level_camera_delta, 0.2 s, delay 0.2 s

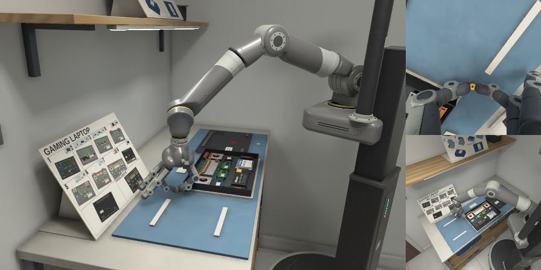R -82 559 1036, -5 100 -2, -96 -5 -29, 7, tips 0 -18 158, 30 116 164, 0 13 160, -30 118 162. Base. Camera 593, 1 32 95, 100 -2 0

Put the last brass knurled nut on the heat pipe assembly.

R500495500500500500493t500507497i500500500m500491495r500493505 B500500500
